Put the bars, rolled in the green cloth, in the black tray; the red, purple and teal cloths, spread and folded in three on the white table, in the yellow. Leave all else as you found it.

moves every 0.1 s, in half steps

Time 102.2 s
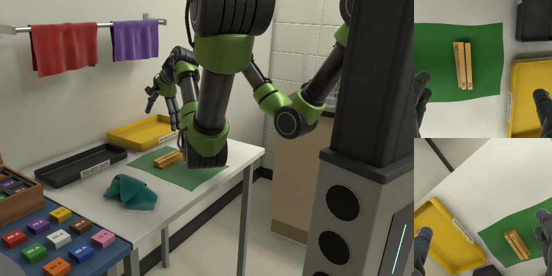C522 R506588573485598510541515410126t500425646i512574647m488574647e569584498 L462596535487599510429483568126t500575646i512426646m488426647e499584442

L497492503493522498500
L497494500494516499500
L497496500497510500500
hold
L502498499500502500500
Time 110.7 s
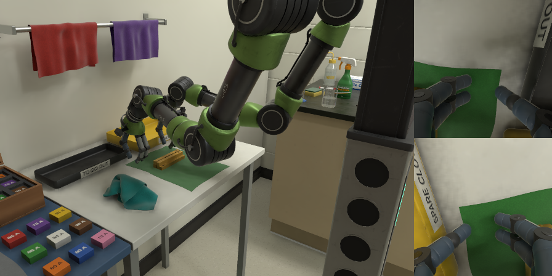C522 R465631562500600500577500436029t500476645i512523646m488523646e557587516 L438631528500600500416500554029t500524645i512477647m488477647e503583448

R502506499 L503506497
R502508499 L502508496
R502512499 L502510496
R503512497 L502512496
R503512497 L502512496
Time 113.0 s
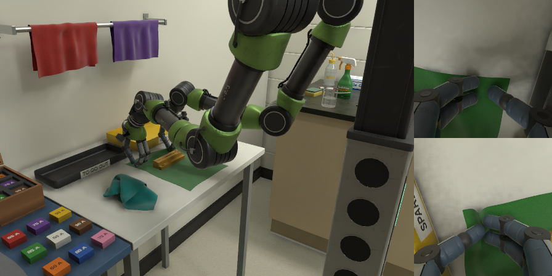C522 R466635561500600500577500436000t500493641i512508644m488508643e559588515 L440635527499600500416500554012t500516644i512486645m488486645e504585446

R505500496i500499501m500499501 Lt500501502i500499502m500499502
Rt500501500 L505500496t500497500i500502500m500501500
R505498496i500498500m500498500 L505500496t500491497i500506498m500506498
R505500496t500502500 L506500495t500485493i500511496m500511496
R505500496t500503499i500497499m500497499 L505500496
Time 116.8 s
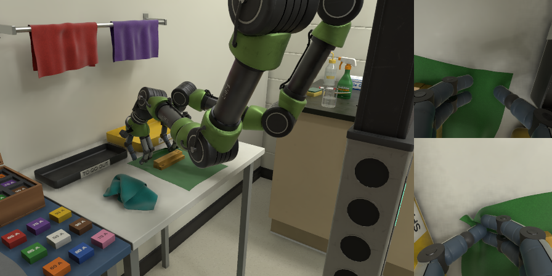C522 R468635559500600500577500436000t500496642i512506645m488505644e561589515 L442632529500600500416500554027t500523646i512478647m488478647e505584447

L503504500
L502508499
L502510499
L502510499
L502508499
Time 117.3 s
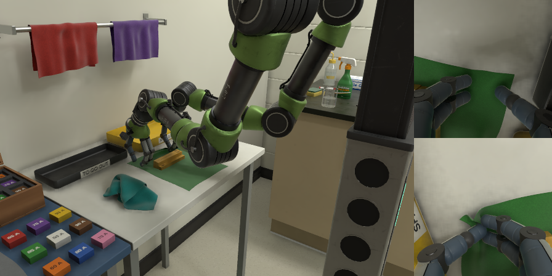C522 R468635559500600500577500436000t500496642i512506645m488505644e561589515 L442634529500600500416500554029t500524646i512477647m488477647e505584447

L502506499
hold
hold
R502500499 L503502497t500499500
Lt500495498i500503499m500503499
L505502496t500490497i500507498m500507498
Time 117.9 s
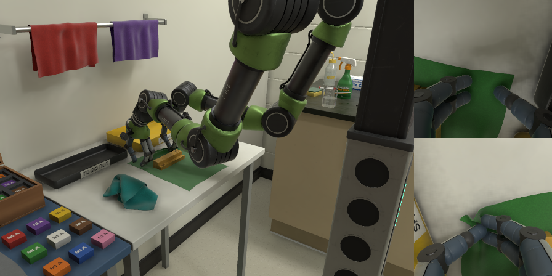C522 R468635559500600500577500436000t500496642i512506645m488505644e561589515 L442635529500600500416500554026t500521645i512478646m488479646e505584447

L506502495t500485495i500511497m500511497
Lt500487495i500511497m500511497
L505500496t500490497i500509498m500509498
L505498496t500494498i500506499m500507499
Lt500496499i500505499
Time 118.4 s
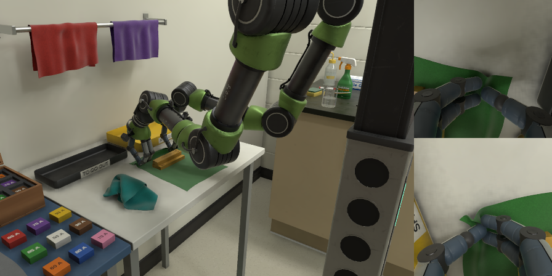C522 R468635559500600500577500436000t500496642i512506645m488505644e561589515 L443635528500600500416500554000t500506640i512491643m488491643e505585446

L505498496t500497500i500504500m500503500
L505498496t500498501i500503500
L505498496m500502500
L505500496m500502500
L505500496i500502500
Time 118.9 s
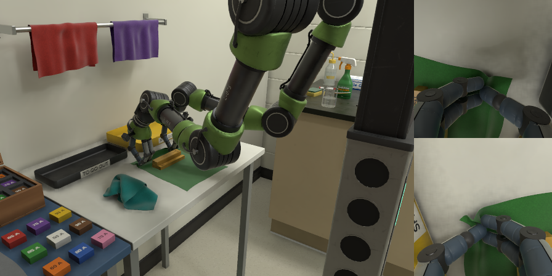C522 R468635559500600500577500436000t500496642i512506645m488505644e561589515 L444635528499600500416500554000t500505641i512492644m488493644e506585446

L505500496t500497500i500503500m500503500
L505500496t500496499i500504499m500504499
L505500496t500494498i500505499m500505499
L505500496t500493497i500507498m500506498
L505500496
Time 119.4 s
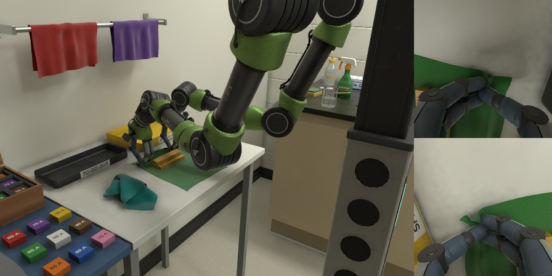C522 R468635559500600500577500436000t500496642i512506645m488505644e561589515 L445635527500600500416500554000t500504642i512494644m488495644e506585445

L505500496t500493497m500506498
L503500495t500492497i500507497
hold
Li500508497m500506497
Lt500492496m500507497
hold
L502502499
R502498499
R502496499 L503498497
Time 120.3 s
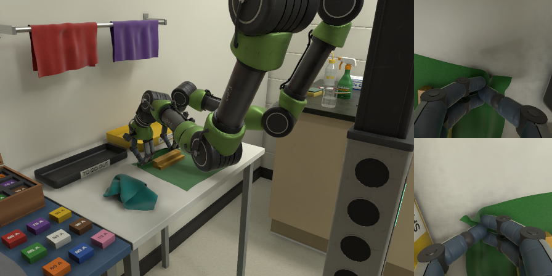C522 R468635559500600500577500436000t500496642i512506645m488505644e561589515 L445634527499600500416500554000t500503642i512494645m488496644e507586445

R504492499501498502500 L502494496501500502500
R506486498503498503500 L506486495503500503500
R509478495505500506500 L508480494505500506500t500492496
R509472492506500508500t500508496 L509474492506500508500t500492496i500507497
R511472491506500508500 L511472491506500508500
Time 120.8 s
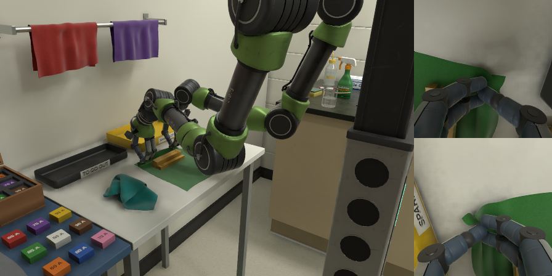C522 R469631559496600503577505436000t500496642i512506645m488504644e563590513 L446631526496600502416495554000t500502642i512496644m488496644e509587442

R511474491505500509500 L511472491506500508500
R509476492506500511500 L511476491506500511500m500507497
R511480491506500511500 L512480490506500511500
R512482490509500511500 L514482491507500512500
R515484487510500512500 L517484489510500512500
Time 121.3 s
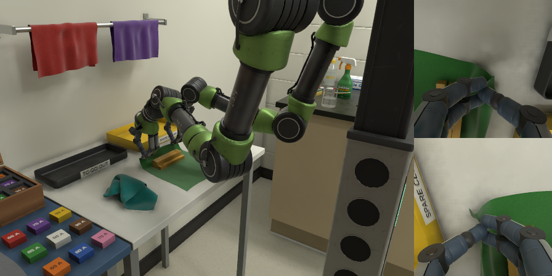C522 R471626557489599508576514437000t500496642i512506645m488504644e569592511 L449627524488599507417486553000t500502642i512496644m488496644e512589438

R518484488510500512500 L518484488510500512500
R520486486510500515500 L519486485510500515500
R520486486510500515500 L520488486510500515500
R521492485510500515500 L520492486510500515500
R520494486510500515500 L520494486510500515500
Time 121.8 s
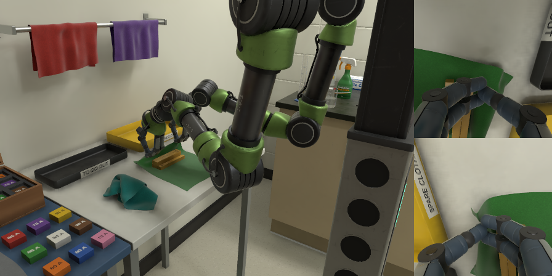C522 R475624555478596515574527438000t500496642i512506645m488504644e578594507 L452624522478596515419473552000t500502642i512496644m488496644e518592430

R520496486510500515500 L520496486510500515500
R519498485510500515500 L520498486511500514500
R520500486511500514500 L520500486511500514500t500494498i500505498m500505498
R518502488510500515500 L519502485510500515500t500500501i500500501m500500501
R518502488510500515500 L518502488510500515500t500504502i500497501m500497501
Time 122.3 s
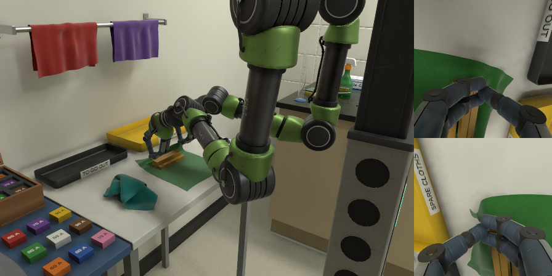C522 R478624552467592522570539441000t500497642i512506645m488504644e589595503 L456624519467592522423460549000t500503643i512495645m488495645e523594422

R515502487509500514500 L517502489509500514500t500503502i500498501m500499501
R512500490508500509500 L514502491508500509500i500499500
R509500492506500508500 L509500492505500506500t500498500i500502500m500502500
L505500496504500505500t500492496i500507497m500507497
Lt500487493i500511495m500510495
